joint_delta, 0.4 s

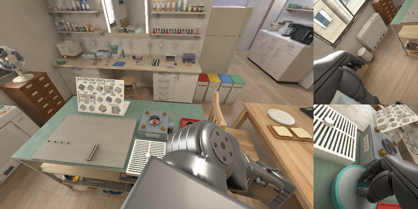R joints -53 16 46 106 71 -45 -44, 154 -502 80, 0 -1 -100, 99 -11 0, 7, tips 13 27 104, 21 45 105, 3 47 105, -8 34 51, -18 34 45. L joints -57 73 75 129 79 -75 23, 382 415 421, 0 0 -100, -100 0 0, 81, tips 13 10 103, 18 -89 104, 3 -90 105, -11 -90 102, -24 -88 86. Torso joints 880. Base. Head -62 42. Camera 88 -74 757, 34 -66 -67, -89 -46 0

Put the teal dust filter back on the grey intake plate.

R590545558578369362714493t501520492i497490496m501490494r500501498l500500498 L500501500500500500501500 B500500500 E501500
